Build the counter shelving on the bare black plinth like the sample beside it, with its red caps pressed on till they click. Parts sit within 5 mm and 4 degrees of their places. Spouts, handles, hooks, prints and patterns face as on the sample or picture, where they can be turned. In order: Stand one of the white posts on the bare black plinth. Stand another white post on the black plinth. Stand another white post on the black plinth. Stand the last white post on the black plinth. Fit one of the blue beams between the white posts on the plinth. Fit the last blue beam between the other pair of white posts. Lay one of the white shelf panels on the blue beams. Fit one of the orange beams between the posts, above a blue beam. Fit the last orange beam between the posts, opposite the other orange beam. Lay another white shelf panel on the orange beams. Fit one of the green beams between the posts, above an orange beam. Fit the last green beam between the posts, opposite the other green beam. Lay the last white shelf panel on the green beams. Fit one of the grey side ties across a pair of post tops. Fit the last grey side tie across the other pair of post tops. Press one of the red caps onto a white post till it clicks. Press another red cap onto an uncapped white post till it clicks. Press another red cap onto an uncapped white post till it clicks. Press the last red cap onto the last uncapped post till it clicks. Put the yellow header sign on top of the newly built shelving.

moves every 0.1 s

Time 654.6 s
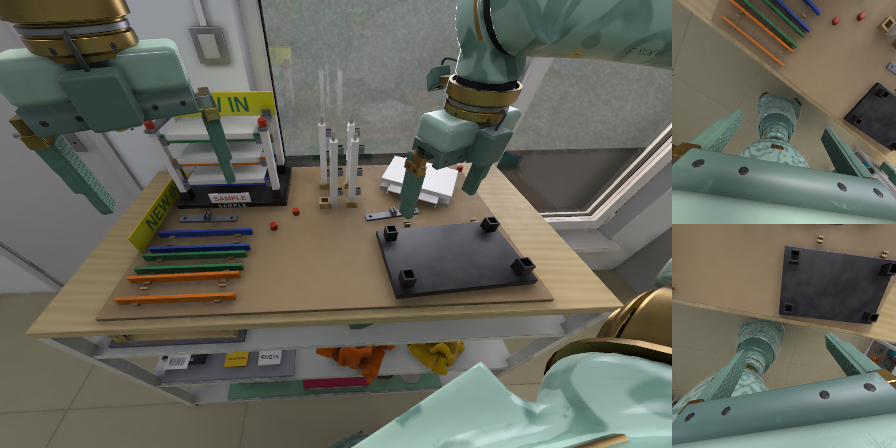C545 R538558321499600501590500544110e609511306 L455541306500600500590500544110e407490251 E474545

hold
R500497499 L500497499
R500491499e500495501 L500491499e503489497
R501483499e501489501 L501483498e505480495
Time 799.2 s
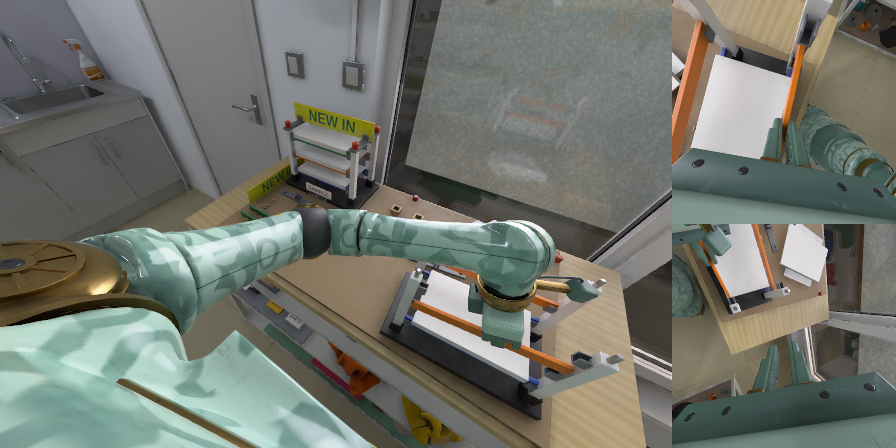C545 R615552278523590536550457576016e629533199 L572613292530594485455500411007e488575323 E534545

L501502503500503499500
L501502503500504499500
L500502503500503500500
L500503502
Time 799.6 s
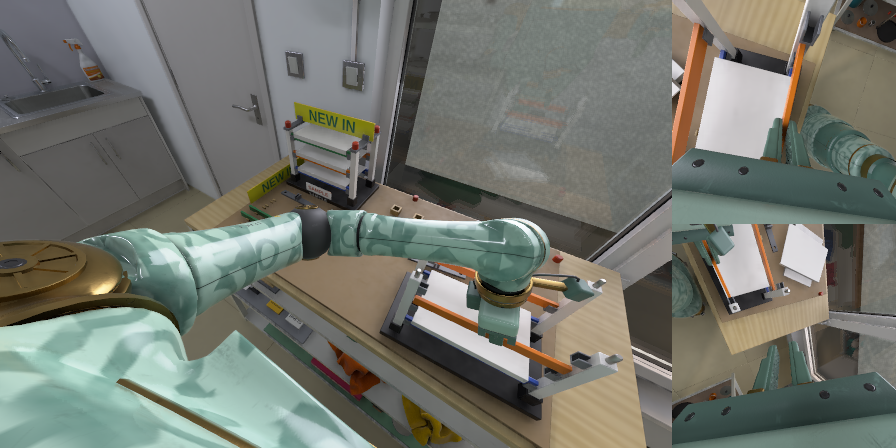C545 R615552278523590536550457576016e629533198 L572614293530594483451500413007e488576323 E534545

L500504501
L499505500
L499505500e499506496
L500504500
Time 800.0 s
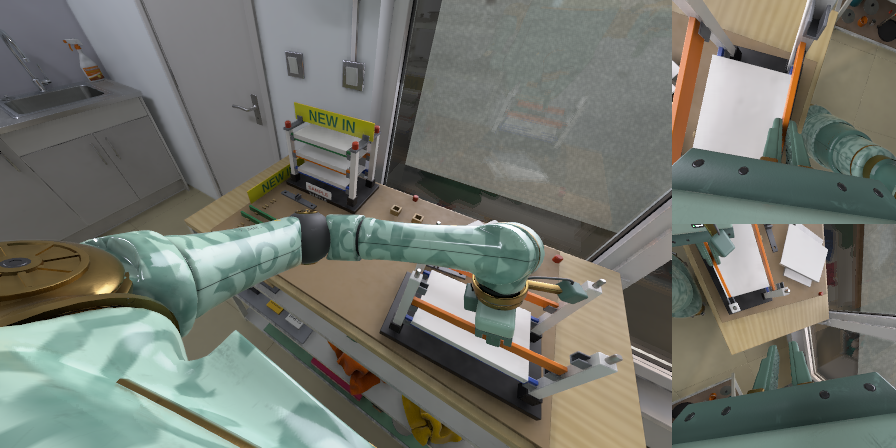C545 R615552278523590536550457576016e629533198 L572617294530594483451500413007e488578322 E534545

L500502499
L499501499
hold
hold
L500502500
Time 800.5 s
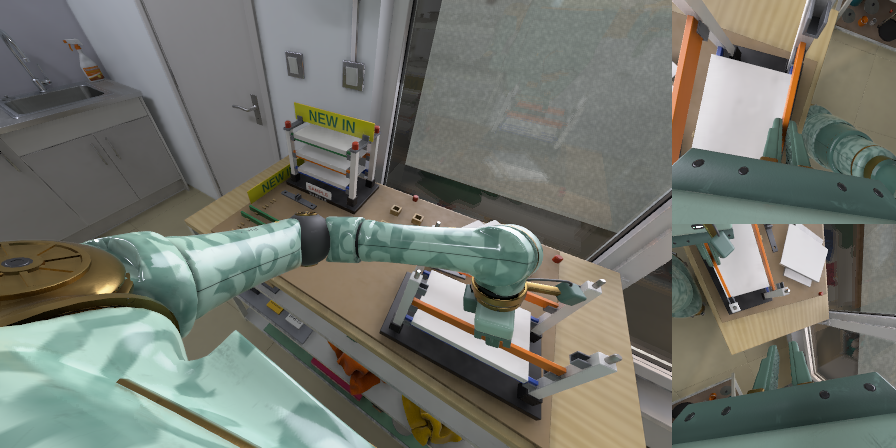C545 R615552278523590536550457576016e629533198 L572617294530594483451500413007e487579322 E534545

L500505500
L499506500
L499505500
hold
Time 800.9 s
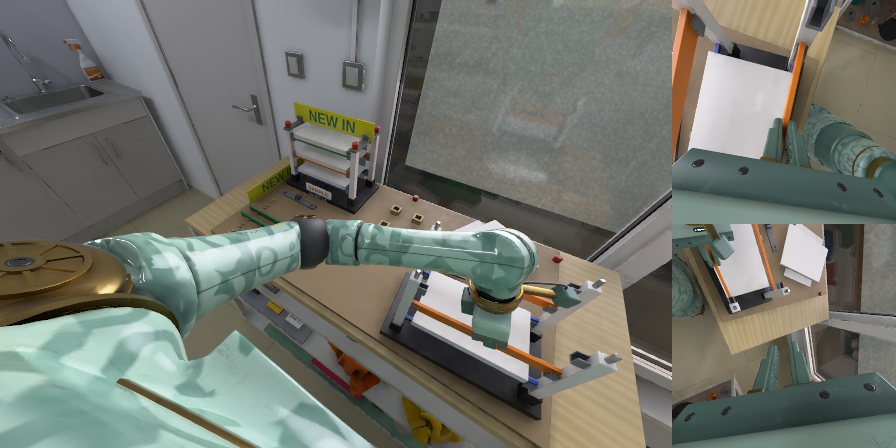C545 R615552278523590536550457576016e629533198 L572620294530594483451500413007e487580321 E534545

hold
L500500500500500500517
hold
hold
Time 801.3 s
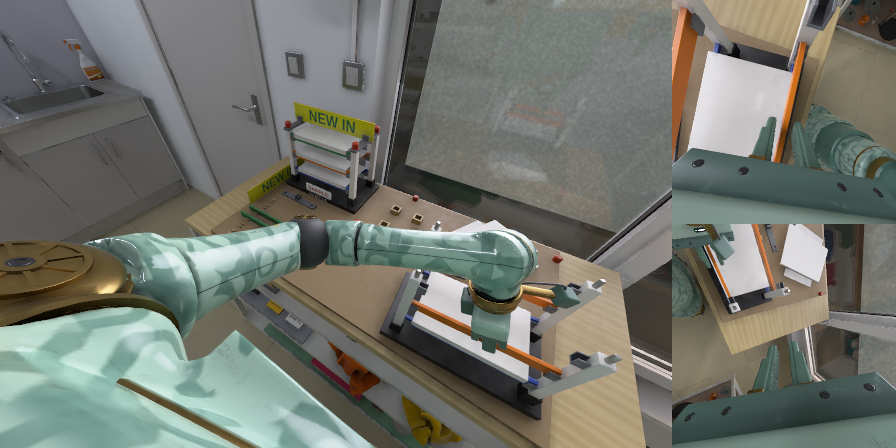C545 R615552278523590536550457576016e629533198 L572620294530594483451500413024e487580321 E534545

hold
L500498499
L500490499
L500481500
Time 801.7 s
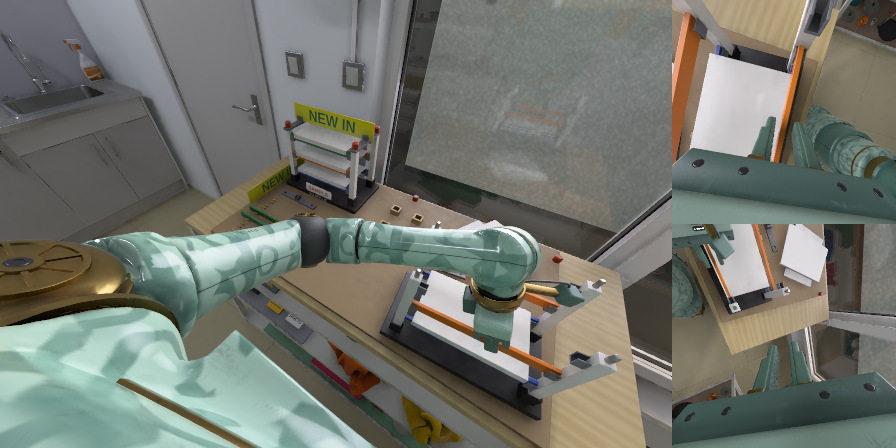C545 R615552278523590536550457576016e629533198 L572617294530594483451500413024e487579322 E534545

L499473500
L499467500
L500458500
L500452499
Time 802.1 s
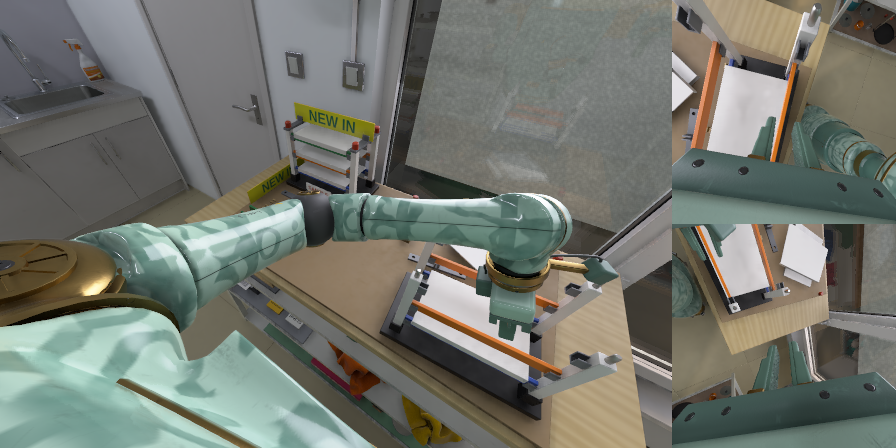C545 R615552278523590536550457576016e629533198 L572601294530594483451500413024e490570326 E534545

L500449499e510467509
L500453499e510468506
L500464499e507474504
L500476500500501500500e505482502
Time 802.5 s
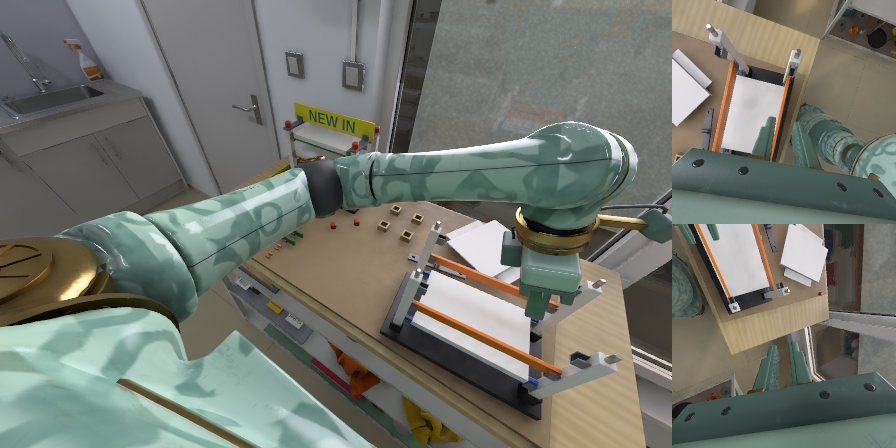C545 R615552278523590536550457576016e629533199 L572583294530594483451500413024e493556329 E534545

L500488500e503491501
Le501497500
hold
hold
hold
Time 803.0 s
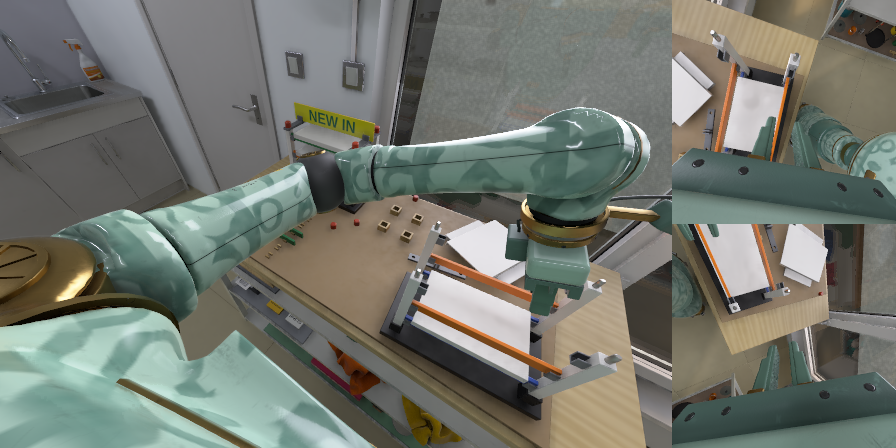C545 R615552278523590536550457576016e629533199 L573581294530594483450500413024e494554329 E534545

hold
B501500500
B505500500
B510500500
L500500501 B516500500
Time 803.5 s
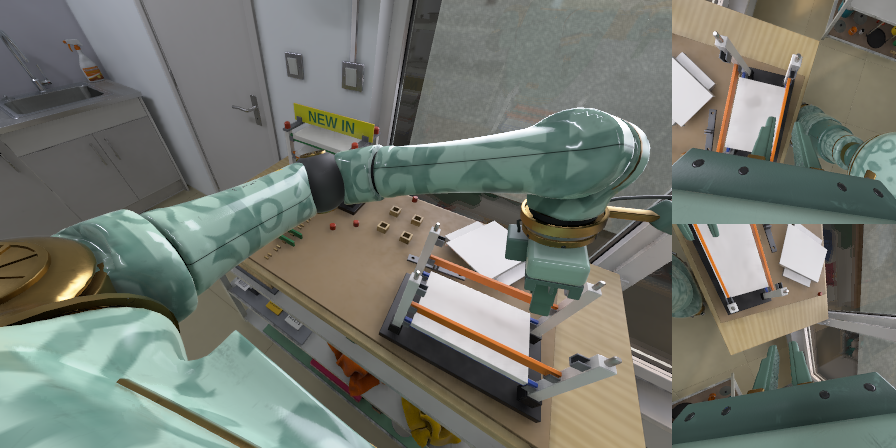C545 R615552278523590536549457576016e629533199 L573581294530594483450500413024e494554330 E534545

B520500500
B522500499
B524500499
B524500500
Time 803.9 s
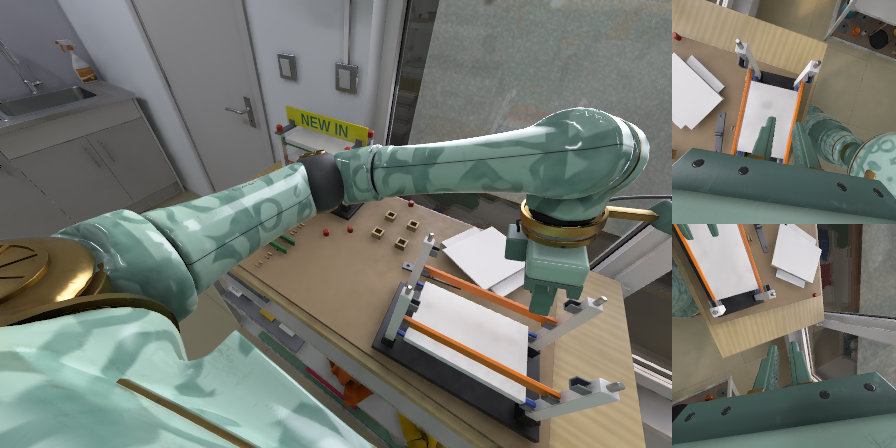C545 R615552278523590536550457576016e629533198 L572581294530594483450500413024e494554329 E534545

B523501500
B521501500
B518500500
B513500500
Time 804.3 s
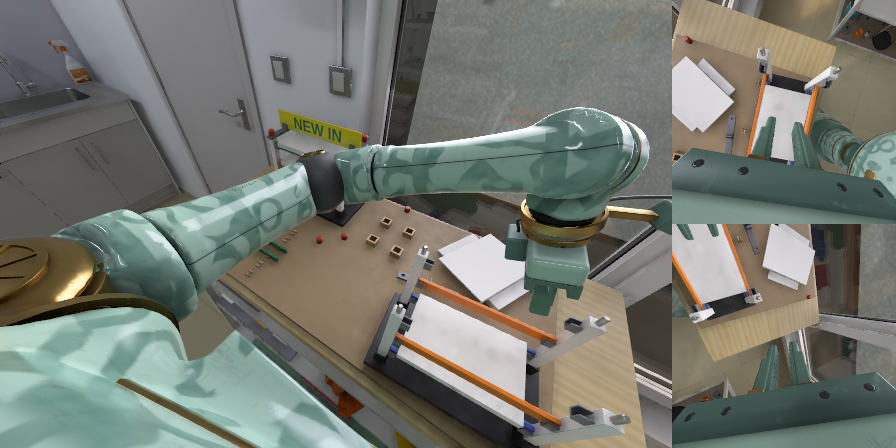C545 R615552278523590536550457576016e629533198 L572581294530594483450500413024e494554329 E534545

B507500499
hold
hold
hold
